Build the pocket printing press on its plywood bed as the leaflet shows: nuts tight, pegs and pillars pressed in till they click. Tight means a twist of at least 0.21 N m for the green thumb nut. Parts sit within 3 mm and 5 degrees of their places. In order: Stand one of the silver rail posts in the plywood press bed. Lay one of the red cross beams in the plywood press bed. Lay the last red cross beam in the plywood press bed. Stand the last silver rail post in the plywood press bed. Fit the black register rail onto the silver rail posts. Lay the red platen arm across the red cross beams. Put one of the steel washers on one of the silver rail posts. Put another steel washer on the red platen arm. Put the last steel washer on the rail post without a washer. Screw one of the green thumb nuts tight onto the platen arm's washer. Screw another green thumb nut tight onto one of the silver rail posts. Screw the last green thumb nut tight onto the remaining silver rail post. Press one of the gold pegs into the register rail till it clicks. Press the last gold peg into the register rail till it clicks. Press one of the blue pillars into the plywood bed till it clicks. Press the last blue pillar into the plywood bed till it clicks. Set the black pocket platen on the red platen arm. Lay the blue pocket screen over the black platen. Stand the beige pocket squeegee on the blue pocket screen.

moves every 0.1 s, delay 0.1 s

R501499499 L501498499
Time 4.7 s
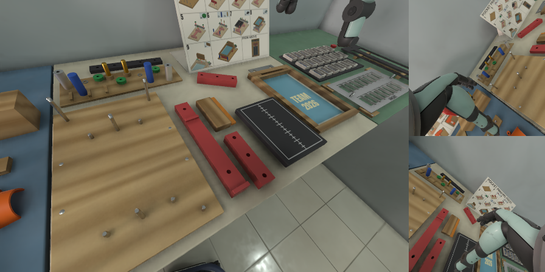C551 R528509298500600500478500598081t513490603i518589604m503590605e599500276 L426520281500600500522500402080t513510603i518411604m503410605e377512222 E486531

R500499499
R499500498499500501500
R497501496497500503500
R495503494495500504500e501501500
R492505492493500506500e501500499 L500499499
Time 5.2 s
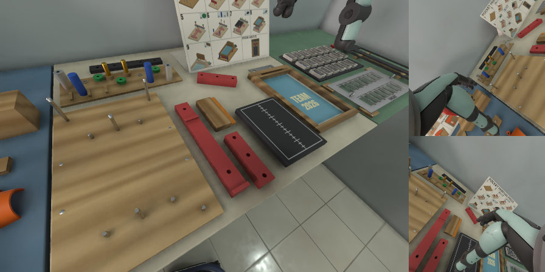C551 R527510297497600496478503597081t513490603i518589604m503590605e599500277 L426520281500600500522500402080t513510603i518411604m503410605e377512222 E486531

R489506490491501508500e502502500
R487507487488502510500e502503501
R485507484485502513500e503504501
R482506480481503515500e504504500
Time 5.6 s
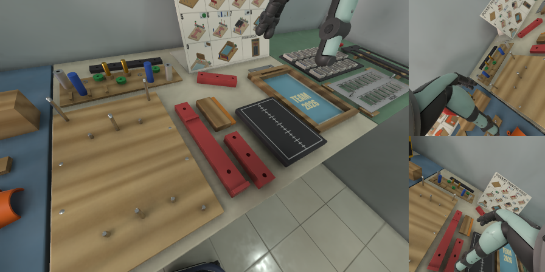C551 R521513292484597481478515596081t513490603i518589604m503590605e600500276 L426520281500600500522500402080t513510603i518411604m503410605e377512222 E486531

R480504476477505517500e503504500
R478501473472508518500e504504500
R477496471467510519500e504504500
R476489470462513520500e505505499
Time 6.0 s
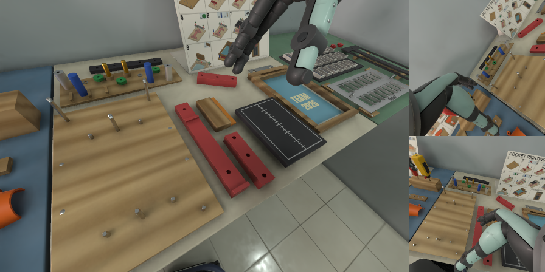C551 R510515281459577451480545587081t513490603i518589604m503590605e601502276 L426520281500600500522500402080t513510603i518411604m503410605e377513222 E486531

R476482471456516519500e506506499
R477474475450519518500e505506500
R479467482445521517500e506506499
R481462492440523515500e505506499
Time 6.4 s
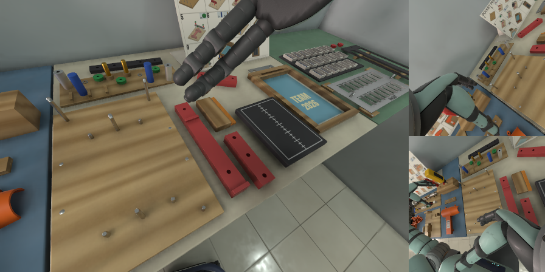C551 R500506269432527432480582553081t513490603i518589604m503590605e603503275 L426520281500600500522500402080t513510603i518411604m503410605e377512222 E486531

R485459505434524512500e506507499
R488460518429524509500e506507499
R492462535428524509500e505506499
R497466553428526510500e505505498
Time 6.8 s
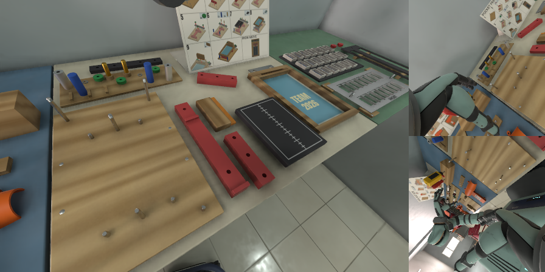C551 R491485274412456480466585461081t513490603i518589604m503590605e606505274 L426520281500600500522500402080t513510603i518411604m503410605e377512222 E486531

R504474567428528511500e506504497
R512489574428528512500e505504497
R519506574428527512500
R525522569429526511500
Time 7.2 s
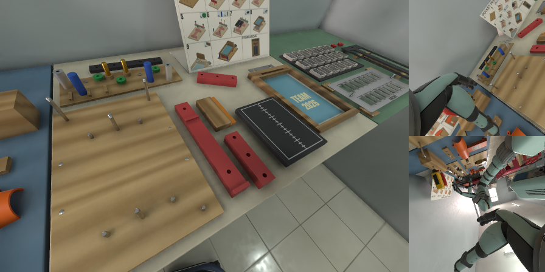C551 R494478307429468563432507427081t513490603i518589604m503590605e608506272 L426520281500600500522500402080t513510603i518411604m503410605e377512222 E486531

R529535560431526511500
R532545548434526510500
R537548539442528507500
R543545532450529503500
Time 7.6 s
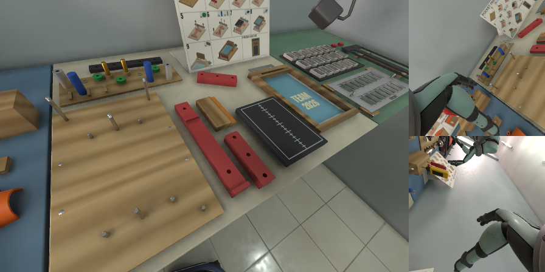C551 R506494330456532584418447477081t513490603i518589604m503590605e610508271 L426519281500600500522500402080t513510603i518411604m503410605e377512222 E486531

R545543522457528500500e503497494
R544542510461525499500
R540537500464522498500
R535532493468519497500
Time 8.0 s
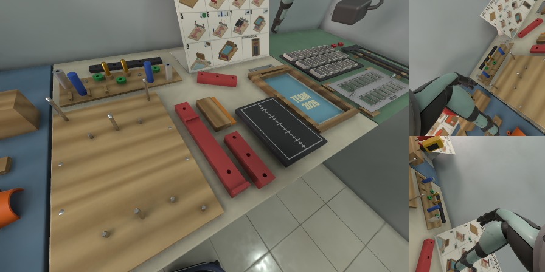C551 R528518339486585551427456552081t513490603i518589604m503590605e613508268 L426520281500600500522500402080t513510603i518411604m503410605e377512222 E486531

R530526489472516496500
R525521487476513496500
R520516487480510497500
R516511488484507497500
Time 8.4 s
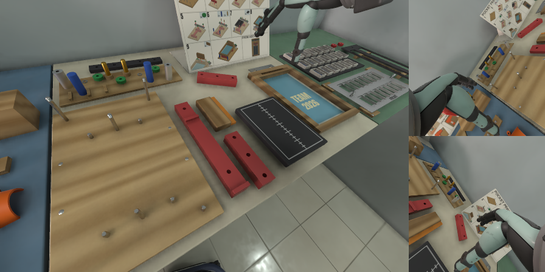C551 R540531334497599516440485579081t513490603i518589604m503590605e614509267 L426520281500600500522500402080t513510603i518411604m503410605e377512222 E486531

R512507490488505498500
R507504493492503499500
R503501496496502499500
hold
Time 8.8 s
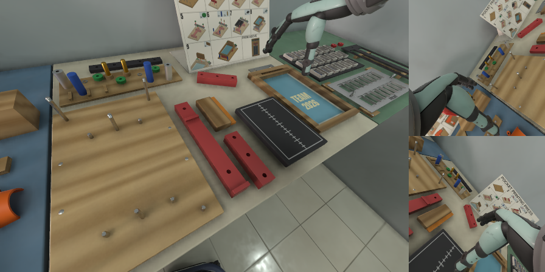C551 R544534330499600501445499584081t513490603i518589604m503590605e614509266 L426520281500600500522500402080t513510603i518411604m503410605e377512222 E486531

hold
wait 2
R501498498
R501497497
hold
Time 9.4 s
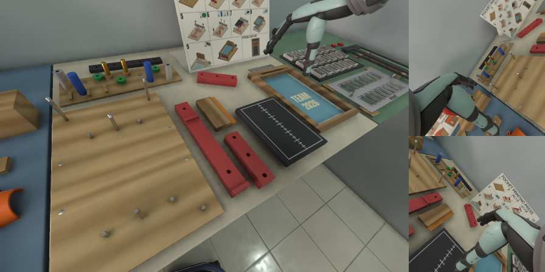C551 R545534330500600500446500584081t513490603i518589604m503590605e614509266 L426520281500600500522500402080t513510603i518411604m503410605e377512222 E486531

hold
hold
R500496499 L501496498
R500488497501500500500e499494502 L501488496501500500500e502487493
R500478496e500489503 L501479495e503475487
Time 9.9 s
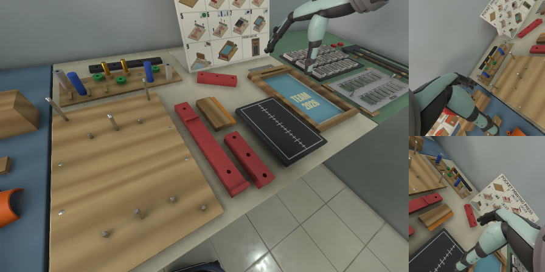C551 R545533329500600500446500584081t513490603i518589604m503590605e614509266 L426519281500600500522500402080t513510603i518411604m503410605e377512222 E486531

R501472495e499485504 L501473495e504469488
R501474497e498485505 L501474497e504471491
R500479501e497487505 L500478501e503474494
R499487503e497489505 L499486503e502478494
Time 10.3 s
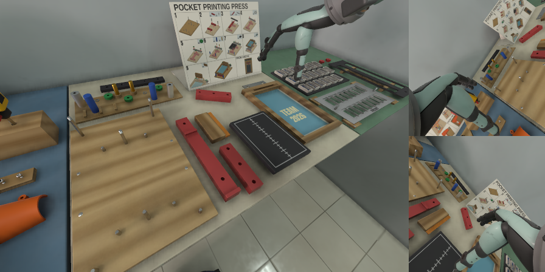C548 R543535336500600501445499584081t513490603i518589604m503590605e612517276 L425521287500600501523501403080t513510603i518411604m503410605e377513224 E486531

R499496503e498496506 L499495504e500486496
R500501502e498503506 L499500502500500500500
R500501500500500500500
hold
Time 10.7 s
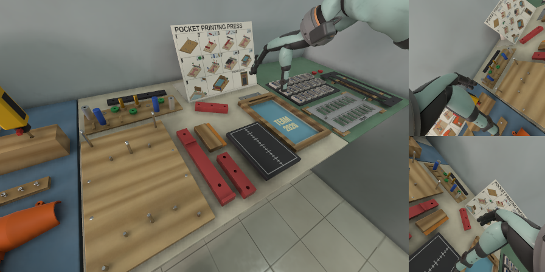C546 R541542342500600500445500584081t513490603i518589604m503590605e611522281 L423528293500600500523500403080t513510603i518411604m503410605e376514226 E486531

hold
hold
E511501
E537503
